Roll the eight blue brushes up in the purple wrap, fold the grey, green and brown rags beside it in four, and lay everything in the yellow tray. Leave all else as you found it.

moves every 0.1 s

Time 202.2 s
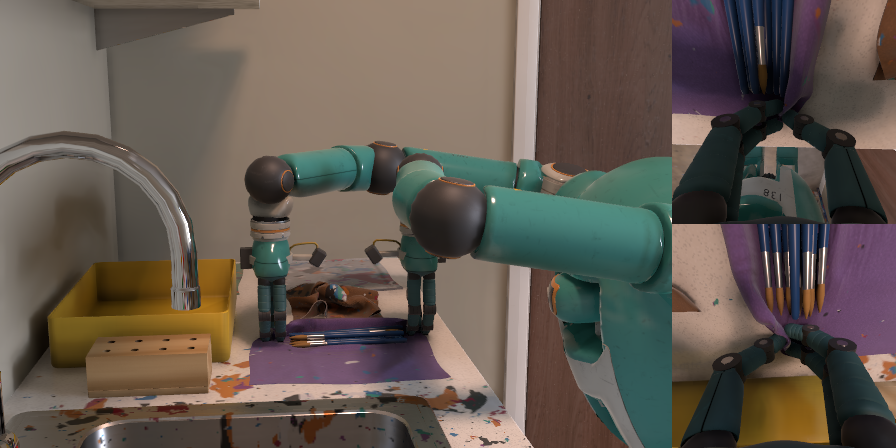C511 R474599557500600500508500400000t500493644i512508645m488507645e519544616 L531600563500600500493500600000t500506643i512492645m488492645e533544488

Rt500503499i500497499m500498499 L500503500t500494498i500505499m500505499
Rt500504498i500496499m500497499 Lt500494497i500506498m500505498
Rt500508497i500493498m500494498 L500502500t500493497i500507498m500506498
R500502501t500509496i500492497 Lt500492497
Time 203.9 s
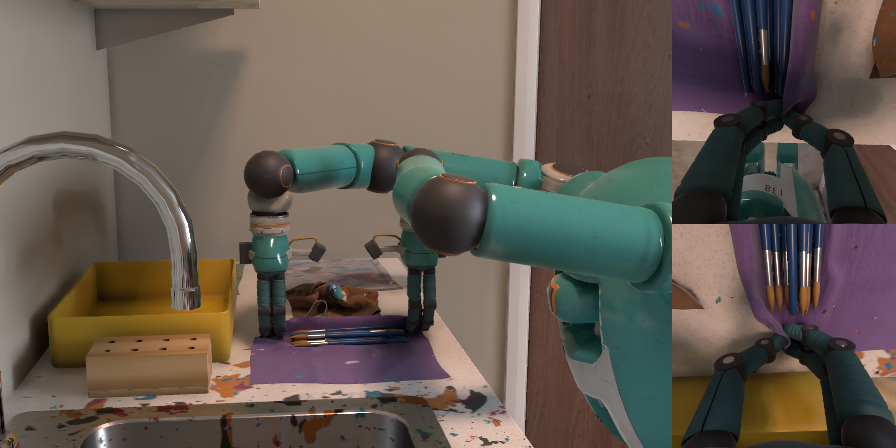C511 R474596556500600500508500400000t500494644i512508645m488506645e519543615 L531598562500600500493500600000t500505643i512493645m488493645e533543488

R500494499 L500494498
R500495499 L500495499
hold
hold
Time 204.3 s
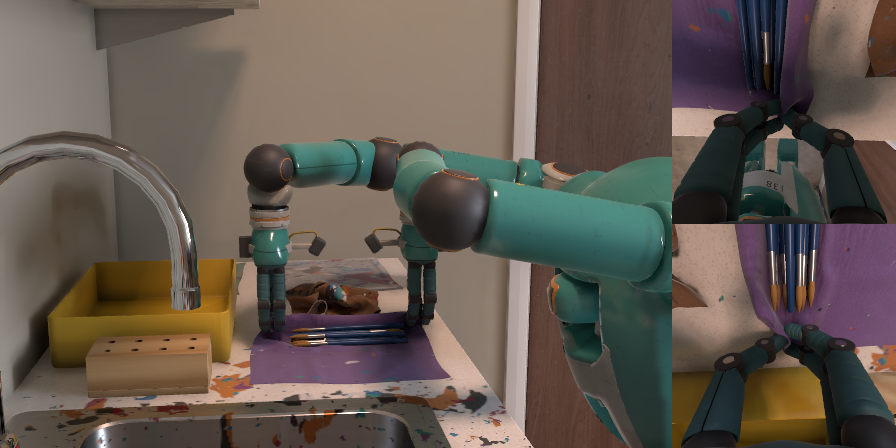C511 R474594556500600500508500400000t500494644i512508646m488506645e519542615 L531596562500600500493500600000t500505643i512493645m488493645e533541487

hold
hold
hold
hold
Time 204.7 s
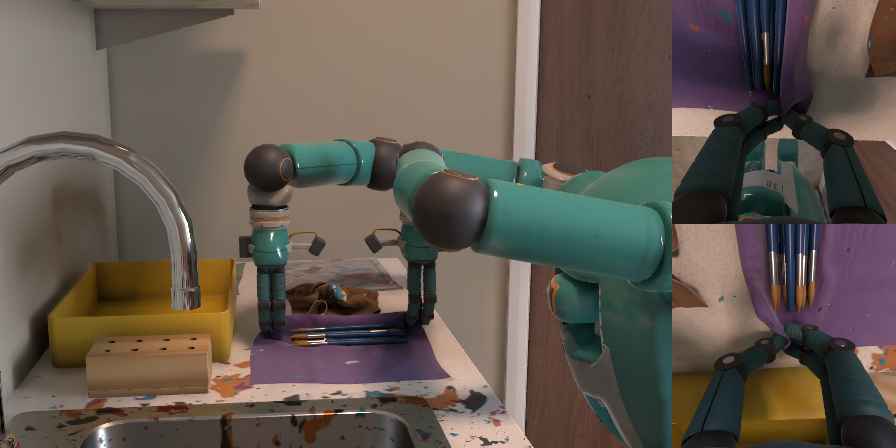C511 R474594556500600500508500400000t500494644i512508646m488506645e519542615 L531596562500600500493500600000t500505643i512493645m488493645e533541487

R500499499501501500500 L500499499
R500497497502501501500 L500497497501500500500
R500496496502500502500 L501496496503500501500
R500496496503499502500 L501496495503500501500
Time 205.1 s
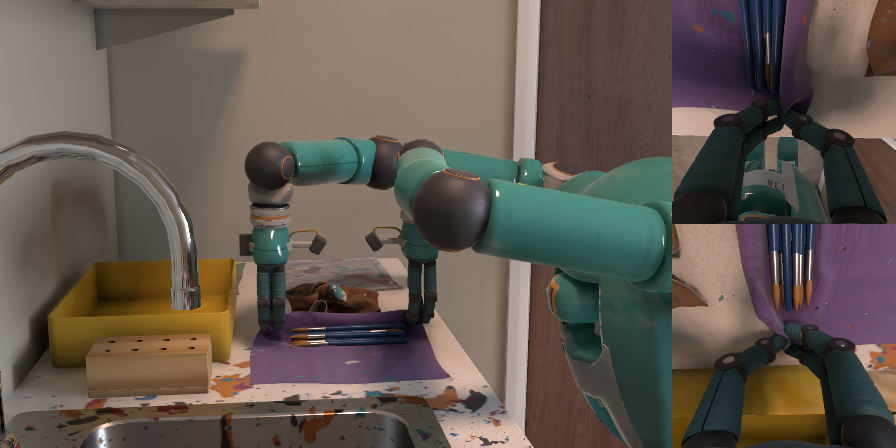C511 R474593555498600502507502400000t500494644i512508646m488506645e519541613 L531595561499600502493498600000t500505643i512493645m488493645e533541485

R500495496503499502500 L500495495503500500500
R500494495503500503500 L500495495503500500500
R500495495503500503500 L500495494503500500500
R500496495503500502500 L500496494503500500500
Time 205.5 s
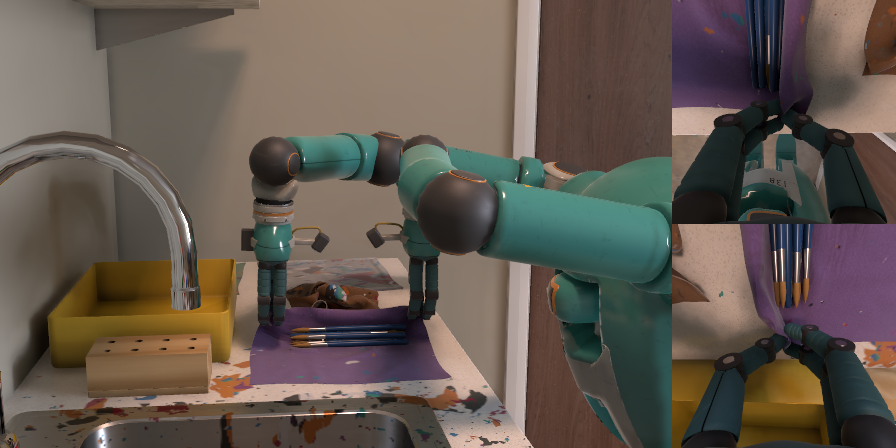C511 R474591553494600506508507401000t500494644i512508646m488506645e520540610 L531592558499600507493493600000t500505643i512493645m488493645e534541481

R500498494503500502500 L500498493504500500500
R501499492503500502500 L501499492504500500500
R501499490504500502500 L501499491503500500500
R501499491504500502500 L501499491503500500500
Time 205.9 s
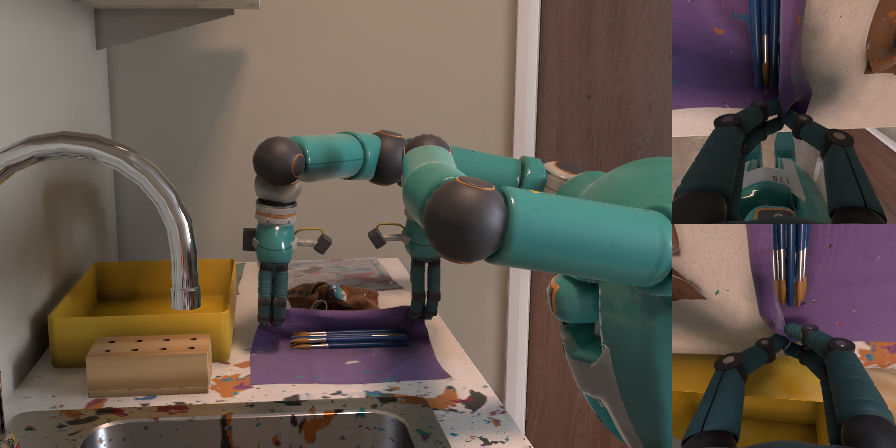C511 R474590550492599511507512401000t500494644i512508646m488506645e520539604 L532592555499599512493488599000t500505643i512493645m488493645e535542474

R501499491503500502500 L500499490504500500500
R501499491503500502500 L500499490504500501500
R501499490503499502500 L501499491503500501500
R501499491503499502500 L501499492503500500500
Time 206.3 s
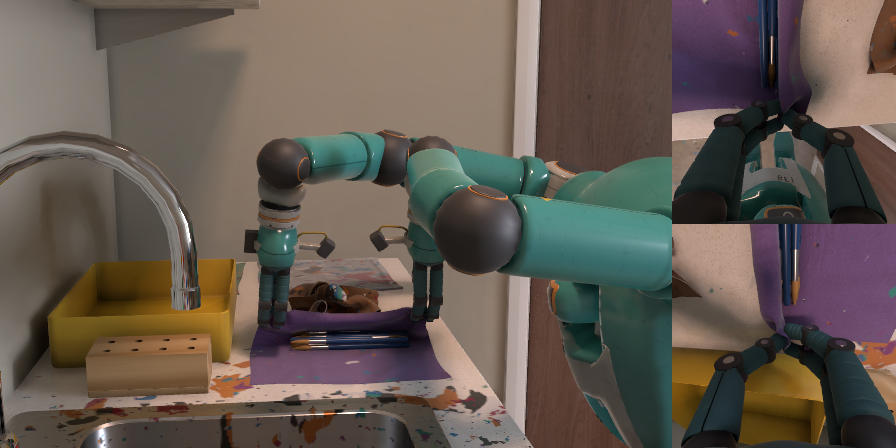C511 R474589546489598516507517402000t500494644i512508646m488506645e521538598 L532591551498598517493482598000t500505643i512493645m488493645e538544467

R500500493503500501500 L500499493503500500500
R500500495502500501500 L500500494502500500500
hold
R500500499
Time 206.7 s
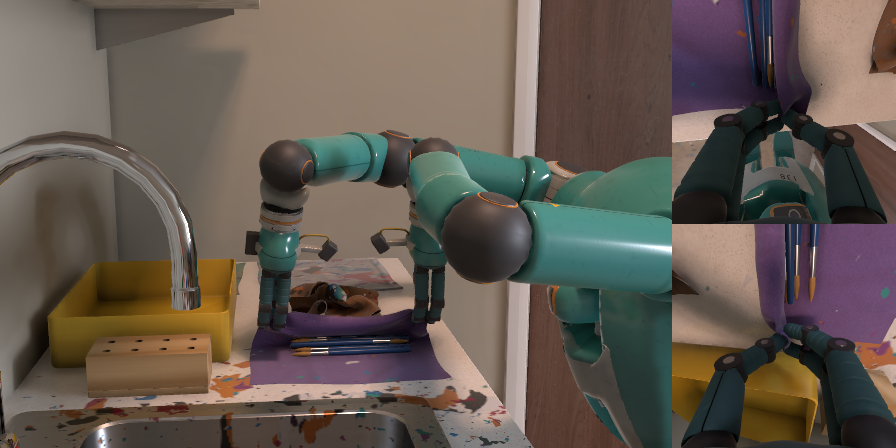C511 R475589544487597519507520402000t500494644i512508646m488506645e522538595 L532591549498598520493479598000t500505643i512493645m488493645e539545463

hold
hold
hold
hold
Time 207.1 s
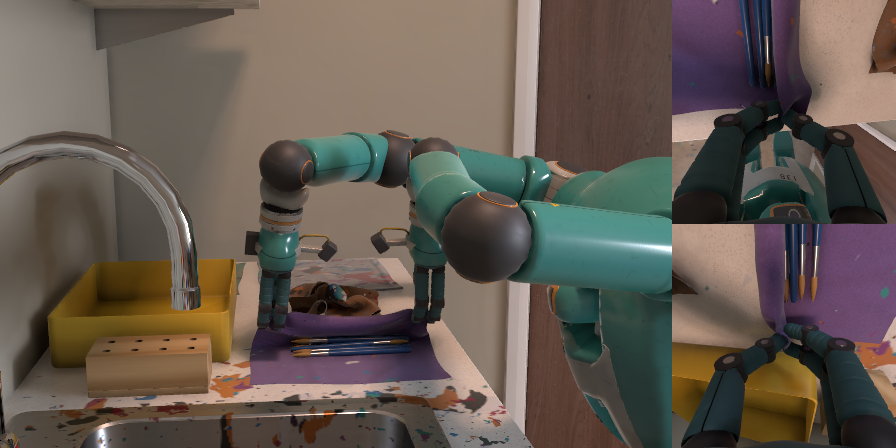C511 R474589543487597519507520402000t500494644i512508646m488506645e522538595 L532591549498598520493479598000t500505643i512493645m488493645e539545464

hold
hold
hold
hold
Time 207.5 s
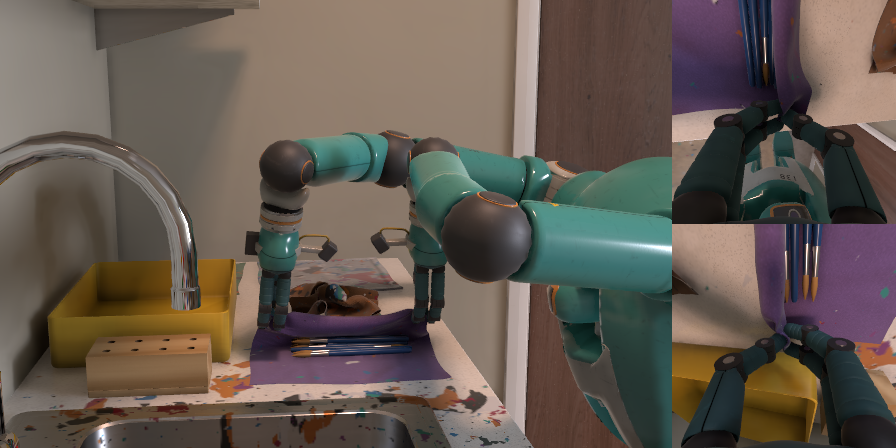C511 R474589543487597519507520402000t500494644i512508646m488506645e522538595 L532591549498598520493480598000t500505643i512493645m488493645e539545464

hold
hold
hold
hold
